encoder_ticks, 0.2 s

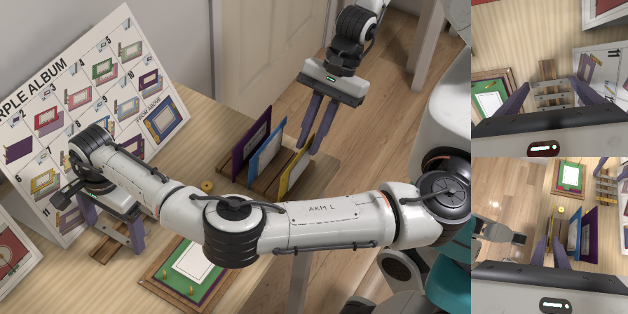R joints 121 15 -117 114 -64 33 -9, 349 94 913, 0 50 -87, 100 6 4, 18. L joints 99 50 -110 58 102 -82 -80, 558 454 843, 0 0 -100, 100 6 0, 108. Torso joints 292. Base. Camera -36 867 1915, 37 -51 -77, -80 -59 0
3426,2219,718,3350,1315,2428,1942,18,3171,2619,797,2713,3207,1116,1133,108,292,0,0,2048

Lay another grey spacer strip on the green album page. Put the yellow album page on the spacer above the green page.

3419,2211,702,3353,1294,2408,1955,18,3171,2620,797,2713,3207,1117,1133,108,292,0,0,2048
